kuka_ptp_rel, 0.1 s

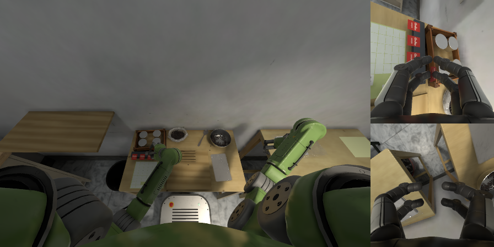R joints 46 -9 54 69 117 152 6, 366 -493 190, 0 0 -100, 43 90 0, 34, tips 18 -25 131, 18 25 131, -18 25 130, -18 -25 130. L joints -31 -32 36 91 101 107 1, 419 201 115, 44 56 -71, 87 -6 49, 1, tips 18 9 145, 18 -8 145, -18 -8 145, -18 8 145. Torso joints 772. Base. Head 0 55. Camera 102 -1 858, 57 0 -82, 0 -100 0

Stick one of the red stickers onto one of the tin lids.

R: PTP_REL {A1 0.02, A2 -0.11, A3 0.08, A4 0.06, A5 -0.03, A6 0.04, A7 -0.05}
R: GRIP(34.2)
L: PTP_REL {A1 3.21, A2 5.51, A3 1.00, A4 -5.93, A5 1.02, A6 1.94, A7 -7.93}
L: GRIP(9.8)
L: SET_middle({middle_x 0.0, middle_y -1.6, middle_z 0.5})
L: SET_ring({ring_x 0.0, ring_y 1.4, ring_z 0.9})
